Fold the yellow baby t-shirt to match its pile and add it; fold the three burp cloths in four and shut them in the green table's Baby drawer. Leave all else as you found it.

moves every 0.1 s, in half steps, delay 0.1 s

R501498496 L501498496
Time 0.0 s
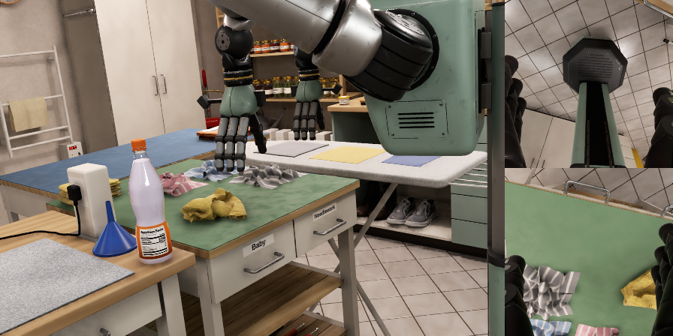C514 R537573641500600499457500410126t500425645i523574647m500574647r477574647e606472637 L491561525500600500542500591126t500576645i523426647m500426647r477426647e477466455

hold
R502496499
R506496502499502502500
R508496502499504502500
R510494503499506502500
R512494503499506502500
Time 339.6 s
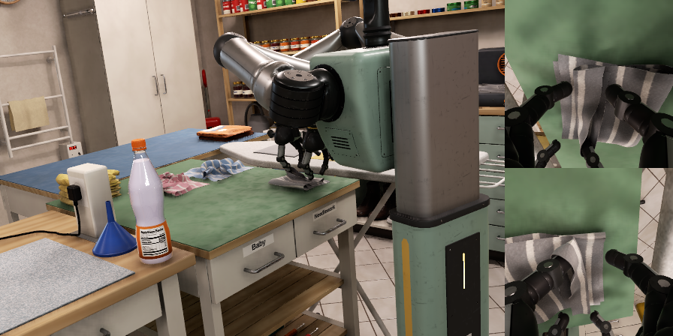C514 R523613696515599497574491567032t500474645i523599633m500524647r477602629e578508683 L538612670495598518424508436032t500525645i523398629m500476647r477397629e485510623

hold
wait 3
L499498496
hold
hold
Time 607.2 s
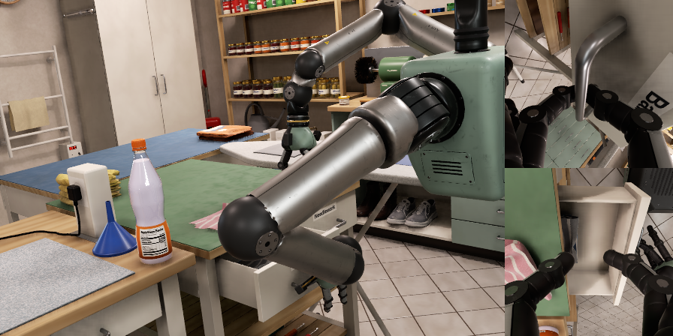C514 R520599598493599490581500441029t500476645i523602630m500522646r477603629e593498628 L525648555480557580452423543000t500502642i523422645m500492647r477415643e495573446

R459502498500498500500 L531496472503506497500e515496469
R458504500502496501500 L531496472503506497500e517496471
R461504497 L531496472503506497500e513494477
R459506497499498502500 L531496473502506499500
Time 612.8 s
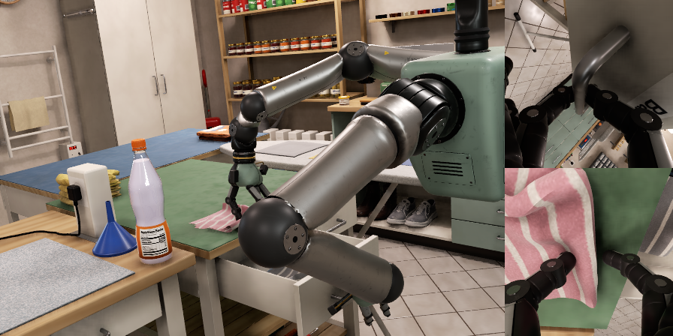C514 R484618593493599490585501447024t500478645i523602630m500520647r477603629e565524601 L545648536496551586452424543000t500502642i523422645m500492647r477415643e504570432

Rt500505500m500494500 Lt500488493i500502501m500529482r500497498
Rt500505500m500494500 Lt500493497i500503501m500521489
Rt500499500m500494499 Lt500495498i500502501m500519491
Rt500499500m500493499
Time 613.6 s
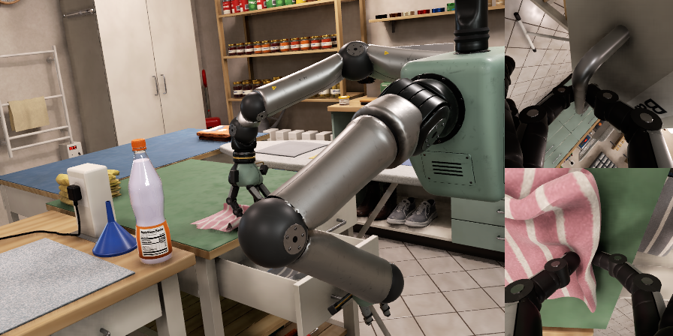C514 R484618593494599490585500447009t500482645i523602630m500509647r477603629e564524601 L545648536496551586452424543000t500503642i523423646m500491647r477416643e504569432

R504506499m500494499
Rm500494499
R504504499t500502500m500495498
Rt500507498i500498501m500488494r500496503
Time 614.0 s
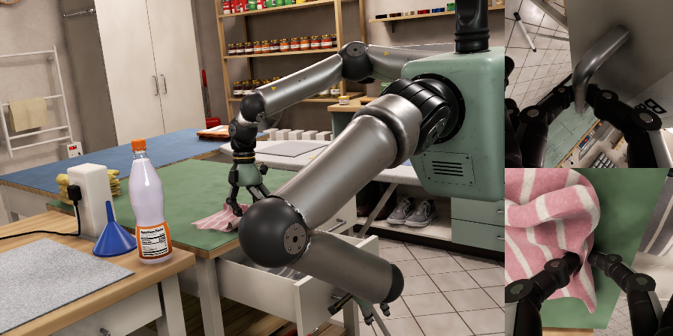C514 R484618593494599490585500447006t500482645i523602630m500505647r477603629e564524601 L545648536496551586452424543000t500503642i523423645m500491648r477416643e504569432

Rt500512496i500495504m500482490r500494505
Rt500512496i500492506m500481490r500494505
Rt500511496i500493505r500494505
Ri500496503r500494505
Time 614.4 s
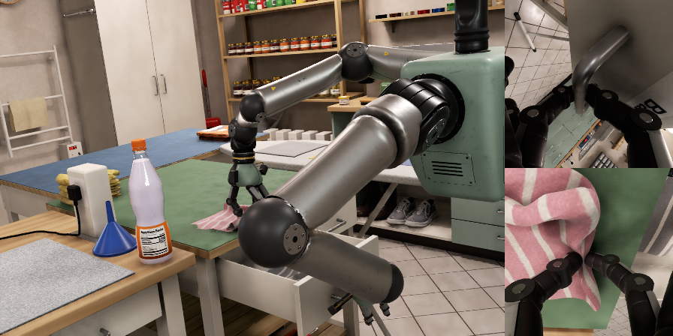C514 R484619593494599490585500447000t500485644i523593637m500502646r477597634e564524601 L545648536496551586452424543000t500503642i523423645m500491648r477416643e504569432

Ri500499501r500493505
R507498498t500511496r500493504
R509492498i500501499r500493504
R509486496500502500500r500493504
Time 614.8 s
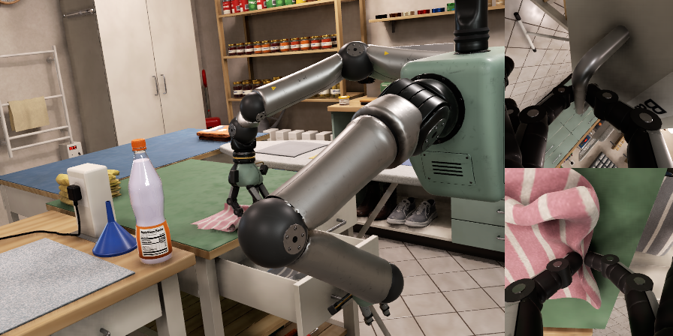C514 R484618593494599489585499447000t500485644i523589640m500502646r477588640e565523601 L545648536496551586452424543000t500503642i523423645m500491648r477416643e504569432

R512484493t500507498m500488494r500493504
R516490488500504500500t500504499i500497501m500493497r500493504
R519496485500506500500i500496502
R519498485i500496502r500497501
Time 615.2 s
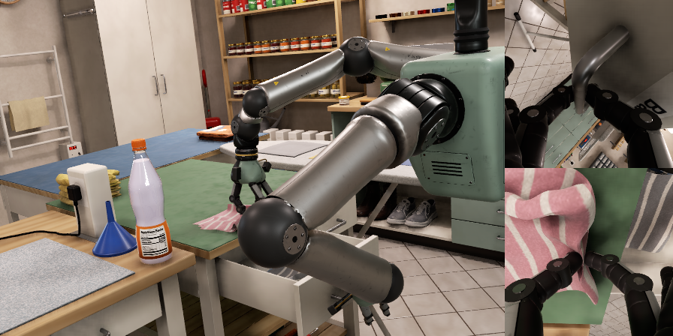C514 R487616591494599490583500445000t500484644i523587641m500502646r477581644e566521603 L545648536496551586452424543000t500503642i523423645m500491648r477416643e504569431

R522498481501504498500i500495502r500499500
R523496479501506498500i500496502m500492496
R523498478502504501500i500496502
R520498481502502501500
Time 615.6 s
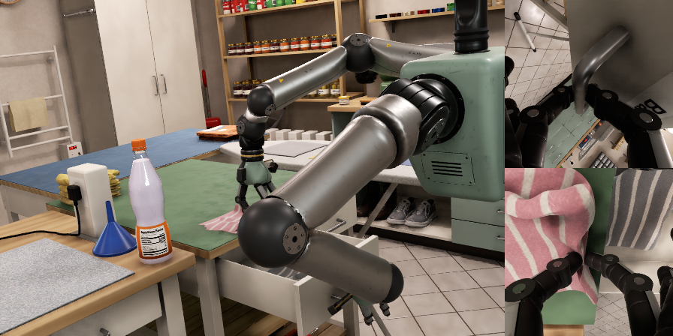C514 R490616587494599491581499442000t500484644i523582643m500502646r477579644e567519605 L545648536496551586452424543000t500503642i523423645m500491648r477416643e504569431

R515498485500502500500
R509498490
hold
hold
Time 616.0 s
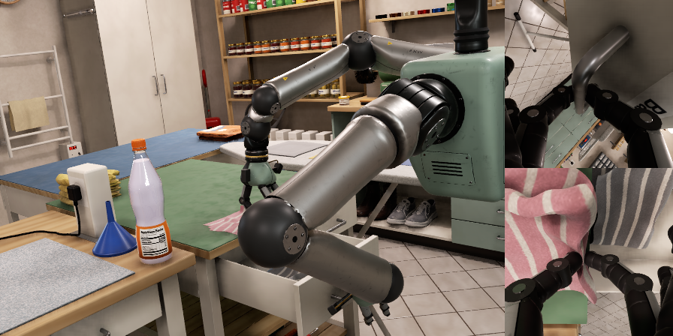C514 R493616584494599491581500441000t500484644i523580644m500502646r477580644e568518607 L545648536496551586452424543000t500503642i523423645m500491648r477416643e504569432

R504498499500502500500
R510498493
R519500485501502498500
R526502476502504499500
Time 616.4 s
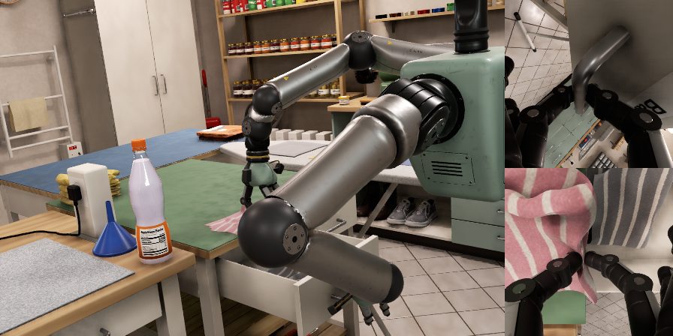C514 R495616582494599491580499440000t500484644i523580644m500502646r477580644e569517607 L545648536496551586452424543000t500503642i523423645m500491648r477416643e504569432

R529506471502506499500
R532510470502506499500
R532514470502504499500
R529520473
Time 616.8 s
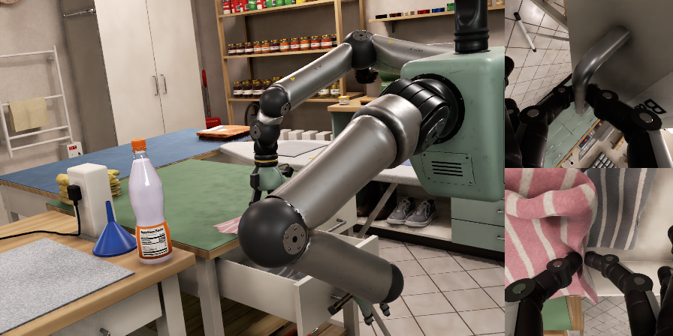C514 R500618577495600493577500437000t500484644i523580644m500502646r477580644e569517608 L545648536496551586452424543000t500503642i523423645m500491648r477416643e504569432

R526524474501502498500
R526526476501502498500
R525528478502502499500
R522532481502500499500
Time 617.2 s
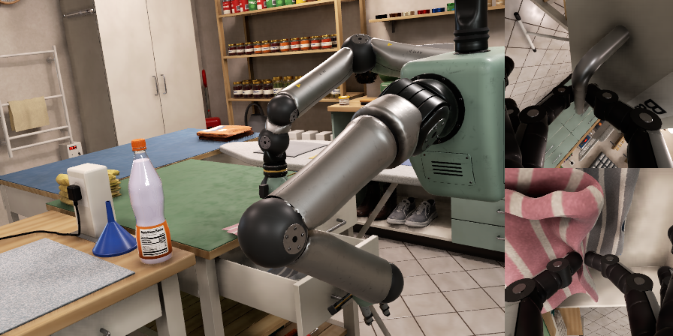C514 R505624571496600495577500436000t500484644i523580644m500502646r477580644e568520609 L545648536496551586452424543000t500503642i523423645m500491648r477416643e504569432

R520534483502500499500
R518536482502500499500
R518536482502500499500
R519534485e491518489
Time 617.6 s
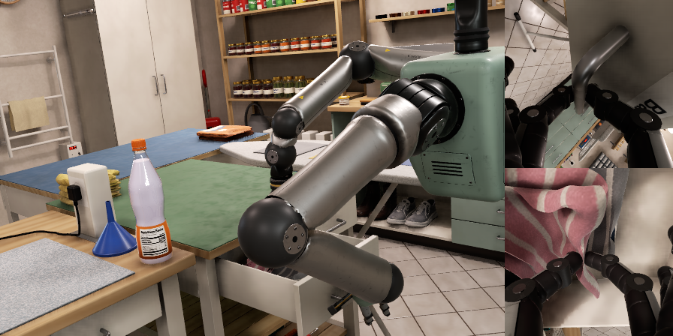C514 R509633567497600497576500436000t500484644i523580644m500502646r477580644e566525607 L545648536496551586452424543000t500503642i523423645m500491648r477416643e504569432

R521532485e492518491
R521528483500500500500e494514492
R520524483e495514494
R517516486e497512497
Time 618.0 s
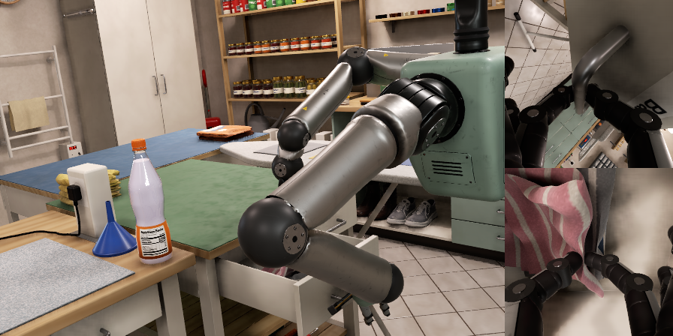C514 R513639564498600497576500435000t500484644i523580644m500502646r477580644e565527606 L545648536496551586452424543000t500503642i523423645m500491648r477416643e504569432

R515510490e497510497
R510504495e499504498
Re499504498
hold
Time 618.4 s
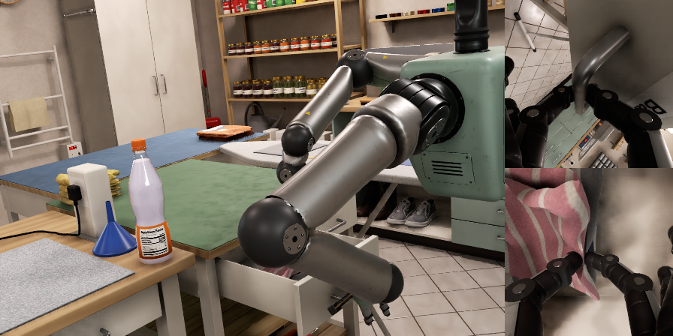C514 R515642562498600497576500435000t500484644i523580644m500502646r477580644e565529605 L545648536496551586452424543000t500503642i523423645m500491648r477416643e504569432

hold
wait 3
R501498502
hold
hold
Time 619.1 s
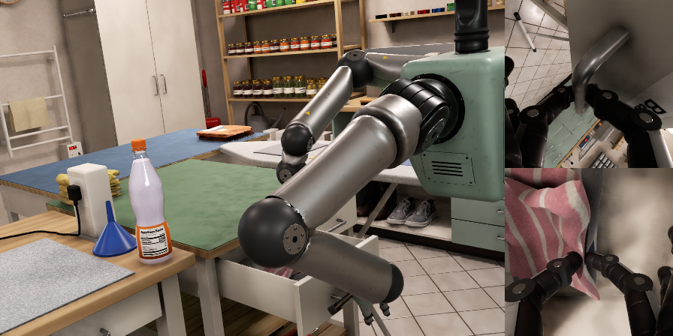C514 R515641562498600497576500435000t500484644i523580644m500502646r477580644e565529606 L545648536496551586452424543000t500503642i523423645m500491648r477416643e504569432

hold
Rt500503499i500502499m500495497r500503499
Rt500499500i500511494m500505500r500511494
Rt500494500i500516490m500516500r500514492
Rt500492501i500516489m500519501r500513491
Ri500513490m500516501r500513491
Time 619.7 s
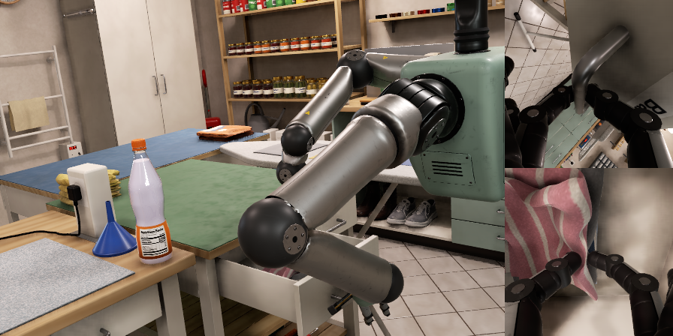C514 R515641562498600497576500435015t500481644i523594636m500513646r477592637e565529606 L545648536496551586452424543000t500503642i523423645m500491648r477416643e504569432

Ri500509493r500510492
Rr500507494
hold
Rr500504496
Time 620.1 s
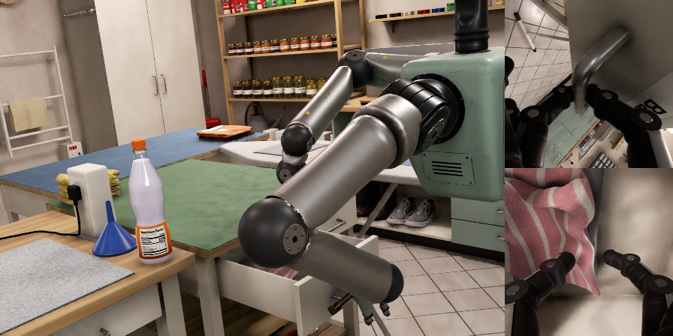C514 R515641562498600497576500435027t500477645i523603629m500522647r477599633e565529606 L545648536496551586452424543000t500503642i523423645m500491648r477416643e504569432

Rr500504496
Rr500504496
Rr500504496
Rr500504496
Rr500504496
R505490497
R508472494500498500500
R510450495
R510432501r500504496
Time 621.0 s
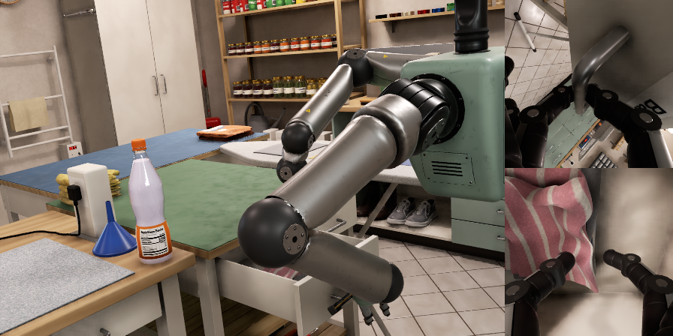C514 R515638561498600497577500436028t500477645i523603629m500522647r477598633e566526606 L545648536496551586452424543000t500503642i523423645m500491648r477416643e504569432

R508426509498500501500
R508426515497500503500
R516432523
R525436534498502501500r500504496
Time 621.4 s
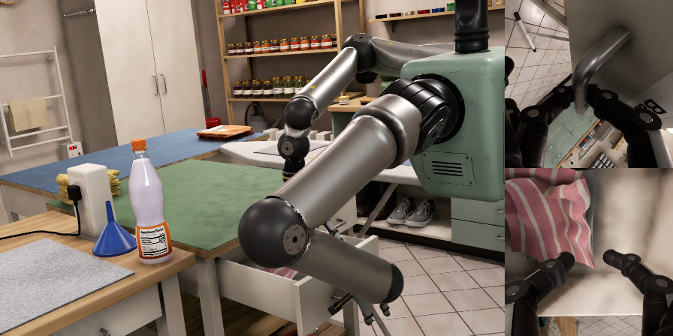C514 R517622564496600496577500436028t500477645i523603629m500522647r477598633e572516612 L545648536496551586452424543000t500503642i523423645m500491648r477416643e504569432

R533440545498502501500
R537444550498502501500e549458546 L504498501
R540450555
R540460555498500501500r500506494
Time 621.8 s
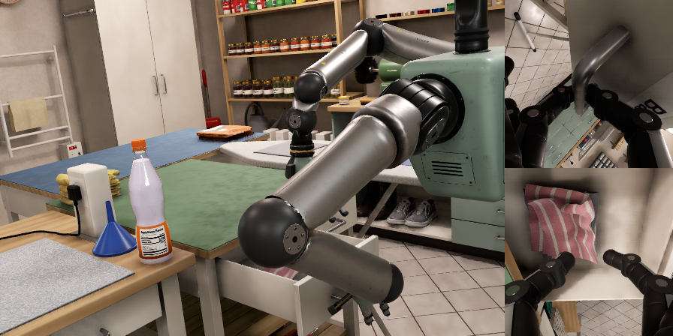C514 R524609574495600494576500435028t500477645i523603629m500522647r477598633e583507623 L545648536496551586452424543000t500503642i523423645m500491648r477416643e504569432

R540466555
R540468555
R540470555500502500500r500504496
R540470557
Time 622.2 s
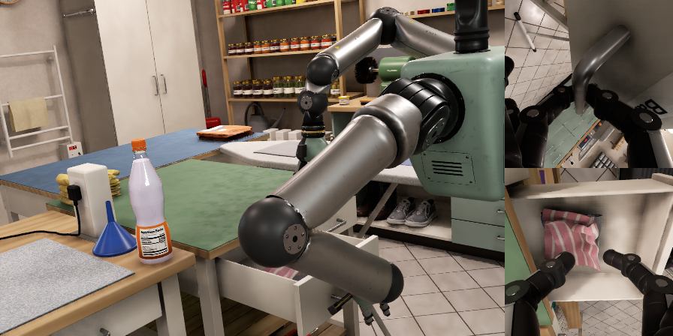C514 R531603585494600493576500435028t500477645i523603629m500522647r477599632e592504631 L545648536496551586452424543000t500503643i523423645m500491648r477416643e504569432

R540472557
R541474560e558484529
R542476562e561486528
R544478563500502500500r500504496e563492529
